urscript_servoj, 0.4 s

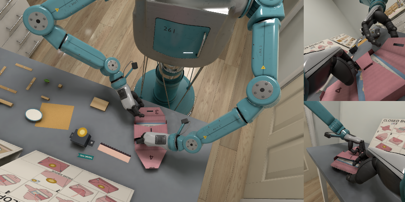R joints 81 54 -127 125 149 35 -37, 385 -93 853, 4 60 -80, 95 22 21, 22, tips 15 21 124, 15 73 125, 6 44 74. L joints 84 13 -122 65 17 27 66, 507 -62 835, -1 -45 -89, -19 88 -44, 0, tips 21 -44 80, 17 -48 125, 6 -43 75. Torso joints 310. Base. Camera 718 -29 1733, -40 -3 -92, -19 98 5
servoj([1.4180, 0.9416, -2.2099, 2.1887, 2.5963, 0.6155, -0.6510]) # right
rq_move(197) # right
set_thumb([0.015, 0.021, 0.124]) # right
set_index([0.015, 0.073, 0.125]) # right
set_middle([0.006, 0.044, 0.074]) # right
servoj([1.4679, 0.2265, -2.1299, 1.1282, 0.2976, 0.4679, 1.1602]) # left
rq_move(255) # left
set_thumb([0.021, -0.044, 0.080]) # left
set_index([0.017, -0.048, 0.125]) # left
set_middle([0.006, -0.043, 0.075]) # left
set_torso([0.310])
set_base([0.000, 0.000, 0.0000])

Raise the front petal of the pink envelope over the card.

servoj([1.3486, 0.9742, -2.1319, 2.1313, 2.4849, 0.4965, -0.5245]) # right
rq_move(222) # right
set_thumb([0.015, 0.028, 0.124]) # right
set_index([0.015, 0.065, 0.125]) # right
servoj([1.4640, 0.2249, -2.1316, 1.1272, 0.2968, 0.4641, 1.1593]) # left
set_thumb([0.022, -0.044, 0.080]) # left
set_index([0.016, -0.048, 0.125]) # left
set_middle([0.006, -0.044, 0.075]) # left
